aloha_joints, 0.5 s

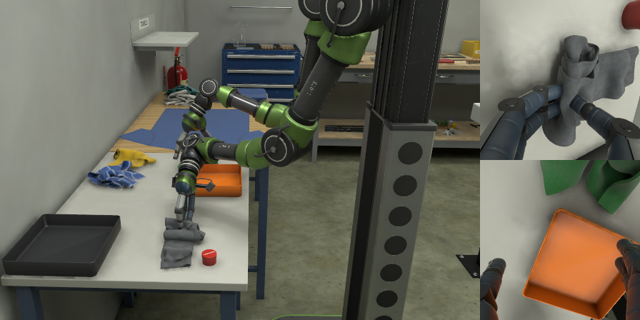R joints 22 0 107 31 -81 130, 490 -328 113, 0 1 -100, -86 -50 0, 126, tips 0 -75 145, 12 74 147, -12 74 146. L joints -39 19 62 -57 -110 -68, 488 60 37, 7 39 -92, 17 90 39, 5, tips 0 18 145, 12 -4 147, -12 -4 146. Torso joints 708. Base. Camera 319 1194 686, 0 -93 -37, -100 -1 1
[-0.687, 0.328, 1.080, -0.991, -1.926, -1.182, 0.04, 0.000, 0.018, 0.145, 0.012, -0.004, 0.147, -0.012, -0.004, 0.146, 0.391, -0.005, 1.866, 0.548, -1.415, 2.265, 1.00, 0.000, -0.075, 0.145, 0.012, 0.074, 0.147, -0.012, 0.074, 0.146, 0.708, 0.000, 0.000, 0.000]

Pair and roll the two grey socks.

[-0.523, 0.209, 1.453, -0.752, -1.926, -1.325, 0.00, 0.000, 0.006, 0.141, 0.012, 0.005, 0.142, -0.012, 0.006, 0.142, 0.391, -0.004, 1.866, 0.548, -1.414, 2.265, 1.00, 0.000, -0.075, 0.145, 0.012, 0.074, 0.147, -0.012, 0.074, 0.146, 0.708, 0.000, 0.000, 0.000]
